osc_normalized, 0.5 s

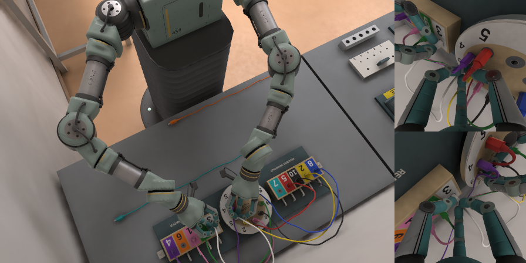R 713 -237 900, 65 39 -66, 56 34 75, 7, tips 0 -17 147, 9 1 144, -9 2 143. L 722 -147 900, 55 -50 -67, -49 45 -75, 7, tips 0 16 147, 9 -2 143, -8 -1 143. Base. Camera 716 -299 1868, -30 17 -94, 48 88 0

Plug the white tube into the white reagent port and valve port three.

[-0.008, -0.003, 0.005, 0.000, 0.000, 0.000, 0.78, 0.000, 0.000, 0.000, 0.108, 0.063, 0.059, -0.110, 0.048, 0.064, -0.008, 0.007, 0.011, 0.000, 0.000, 0.000, 0.78, 0.000, 0.000, 0.000, 0.106, -0.048, 0.062, -0.108, -0.054, 0.061, 0.000, 0.000, 0.000]
